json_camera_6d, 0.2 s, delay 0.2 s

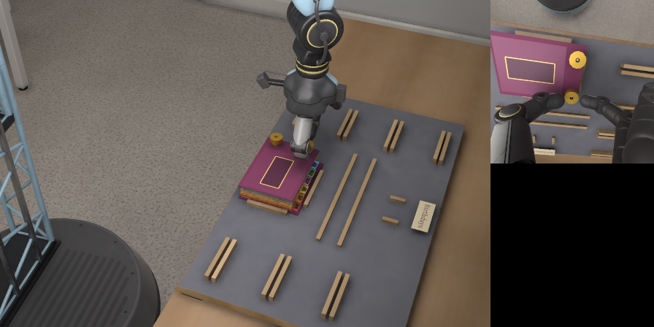R 123 -39 1421, 1 74 67, 31 -64 70, 25, tips 0 -25 158, 30 123 158, 0 23 161, -30 125 157. Camera 1002, -1 -74 -67
{"arm": {"position": [0.123, -0.039, 1.421], "rotation": [-0.952, -0.197, 0.236, 0.307, -0.645, 0.700], "gripper": 0.025, "thumb": [0.000, -0.025, 0.158], "index": [0.030, 0.123, 0.158], "middle": [0.000, 0.023, 0.161], "ring": [-0.030, 0.125, 0.157]}}

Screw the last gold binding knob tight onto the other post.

{"arm": {"position": [0.122, -0.039, 1.420], "rotation": [-0.865, 0.346, -0.363, -0.501, -0.575, 0.646], "gripper": 0.025, "thumb": [0.000, -0.025, 0.158], "index": [0.030, 0.125, 0.157], "middle": [0.000, 0.022, 0.160], "ring": [-0.030, 0.125, 0.157]}}
